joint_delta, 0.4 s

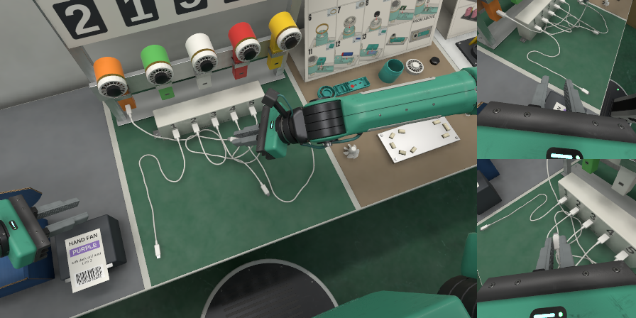R joints 102 46 -108 125 -114 32 33, 534 -38 136, 37 67 -65, 87 -49 0, 11. L joints 114 90 -111 122 -53 56 -49, 472 324 181, 26 -72 -64, -94 -34 1, 27. Torso joints 539. Base. Camera 253 84 766, 34 -15 -93, -34 -94 3

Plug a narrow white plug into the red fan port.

R478500542514349631739489 L502500502499501503502500 T498 B500500500
